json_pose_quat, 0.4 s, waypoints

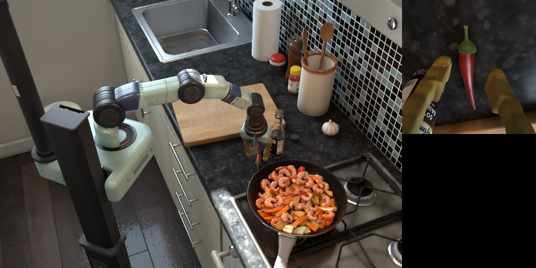R 323 -332 35, 16 -2 -99, -1 100 -2, 40. Camera -687 -645 1081, 66 33 -67, 41 -91 -5
{"arm": {"position": [0.323, -0.332, 0.035], "rotation": [0.078, -0.008, 0.997, -0.011], "gripper": 0.040}}

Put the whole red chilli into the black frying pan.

{"arm": {"position": [0.325, -0.333, 0.014], "rotation": [0.079, -0.007, 0.997, -0.012], "gripper": 0.035}}
